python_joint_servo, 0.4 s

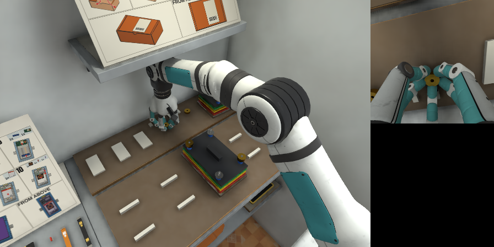R joints 0 44 66 0 71 -24, 728 2 31, 0 0 -100, 91 41 0, 22, tips 0 -19 147, 17 -6 147, 11 16 147, -11 15 147, -18 -6 147. Torso joints 534. Base. Camera 186 309 648, 57 -42 -70, -60 -80 -1
arm.servo_j([-0.003, 0.760, 1.146, -0.002, 1.233, -0.416])
arm.gripper.move(0.022)
arm.move_thumb(0.000, -0.019, 0.147)
arm.move_index(0.017, -0.006, 0.147)
arm.move_middle(0.011, 0.016, 0.147)
arm.move_ring(-0.011, 0.015, 0.147)
arm.move_little(-0.018, -0.006, 0.147)
torso.move(0.534)
base.move(0.000, 0.000, 0.000)

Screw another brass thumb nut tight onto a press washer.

arm.servo_j([-0.001, 0.656, 1.298, -0.001, 1.070, -0.428])
arm.gripper.move(0.005)
arm.move_thumb(0.000, -0.004, 0.140)
arm.move_index(0.000, -0.001, 0.137)
arm.move_middle(-0.001, -0.001, 0.136)
arm.move_ring(0.000, -0.001, 0.136)
arm.move_little(0.001, 0.000, 0.136)
